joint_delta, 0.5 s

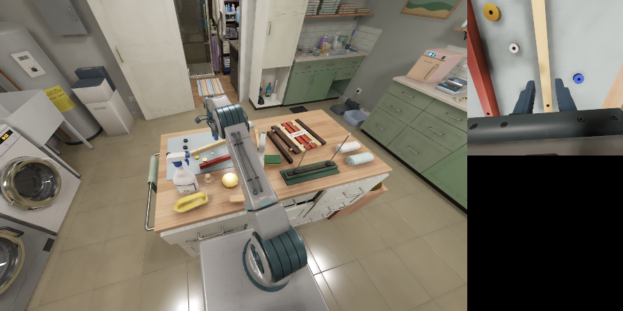R joints -8 59 -5 56 5 65 78, 734 64 91, 0 0 -100, 96 27 0, 31. Torso joints 596. Base. Head -14 48. Camera -1 131 725, 65 -16 -74, -24 -97 0

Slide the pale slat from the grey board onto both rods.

R500537500508503455498500 B500500500
